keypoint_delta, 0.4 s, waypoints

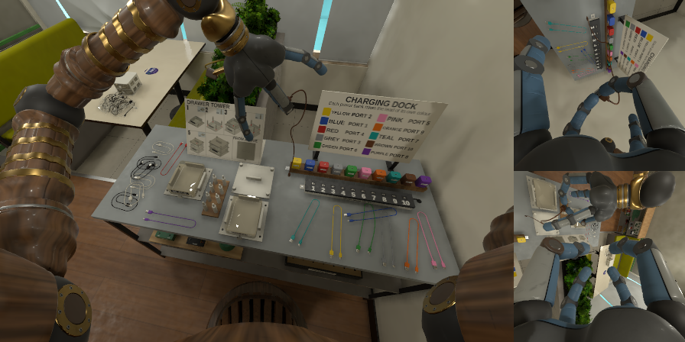R 129 73 510, -71 71 0, -50 -50 71, 55, tips 0 -38 179, 38 0 179, 0 37 179, -38 0 179. L 64 310 425, 56 82 14, -38 10 92, 8, tips 0 13 164, 115 0 177, 0 -15 164, -116 0 177. Base. Head 0 54. Camera 885, 0 81 58, 100 0 0

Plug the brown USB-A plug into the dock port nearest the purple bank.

R498501501502502496498497503t500500500i500500500m500500500r500500500 L428438581540477470522482481t500491493i500500500m500515489r500500500 B500500500 E500500
